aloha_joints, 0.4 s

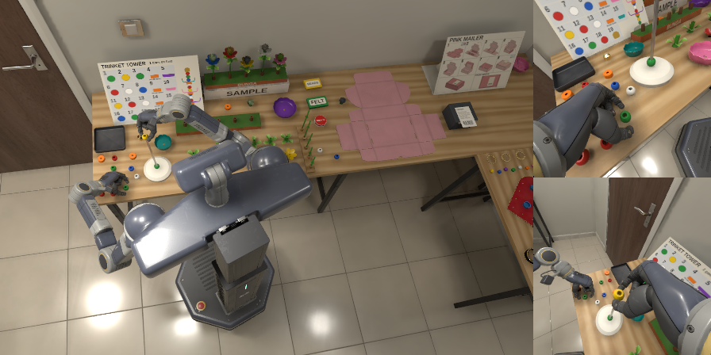R joints 0 52 -34 94 40 -91 35, 487 84 305, -18 38 -91, 91 42 0, 10, tips 16 27 124, 16 61 126, 6 44 68, -10 41 61, -21 41 54. L joints 66 35 -67 69 75 -73 -42, 465 244 15, -25 -34 -91, -82 57 1, 25, tips 16 -19 124, 15 -74 125, 7 -44 74, -10 -40 66, -21 -39 59. Torso joints 591. Base. Camera -352 165 1685, 31 -27 -91, -50 -86 8
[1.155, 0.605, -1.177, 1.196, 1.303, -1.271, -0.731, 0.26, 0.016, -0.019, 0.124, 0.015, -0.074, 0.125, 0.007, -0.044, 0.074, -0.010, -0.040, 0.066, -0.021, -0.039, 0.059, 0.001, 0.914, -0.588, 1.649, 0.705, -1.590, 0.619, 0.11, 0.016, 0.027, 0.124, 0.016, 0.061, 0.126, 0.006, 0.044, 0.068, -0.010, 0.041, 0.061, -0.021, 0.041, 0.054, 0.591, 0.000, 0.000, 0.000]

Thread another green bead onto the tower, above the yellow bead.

[1.154, 0.604, -1.177, 1.195, 1.304, -1.270, -0.732, 0.26, 0.014, -0.019, 0.124, 0.015, -0.074, 0.125, 0.007, -0.044, 0.074, -0.010, -0.040, 0.066, -0.021, -0.039, 0.059, 0.027, 0.861, -0.625, 1.651, 0.690, -1.537, 0.600, 0.00, 0.016, 0.033, 0.123, 0.016, 0.056, 0.124, 0.006, 0.044, 0.069, -0.010, 0.041, 0.060, -0.021, 0.041, 0.054, 0.591, 0.000, 0.000, 0.000]
